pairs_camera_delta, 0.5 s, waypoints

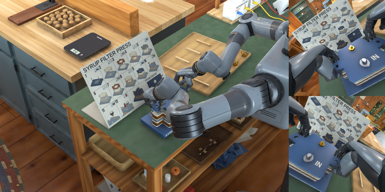R 169 -28 1822, -8 82 57, -69 -46 56, 27, tips 17 25 123, 25 69 124, 6 68 125, -14 42 57. L 53 44 1742, 13 69 71, 68 46 -57, 27, tips 16 -25 123, 26 -69 124, 6 -69 124, -13 -42 57. Base. Camera 1294, -3 -76 -65

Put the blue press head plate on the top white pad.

R: position x=+2 y=+15 z=+15 rotation rx=-0.1 ry=+0.1 rz=-0.1 grip=-15 thumb thumb_x=+5 thumb_y=+40 thumb_z=-18 index index_x=-2 index_y=-22 index_z=-8 middle middle_x=+0 middle_y=-21 middle_z=-9 ring ring_x=+0 ring_y=+0 ring_z=+0 | L: position x=+0 y=+18 z=+15 rotation rx=-0.2 ry=-0.3 rz=-0.1 grip=-15 thumb thumb_x=+5 thumb_y=-40 thumb_z=-18 index index_x=-2 index_y=+20 index_z=-7 middle middle_x=+0 middle_y=+21 middle_z=-9 ring ring_x=+0 ring_y=+0 ring_z=+0 | base forward=+0 left=+0 turn_left=+0.0
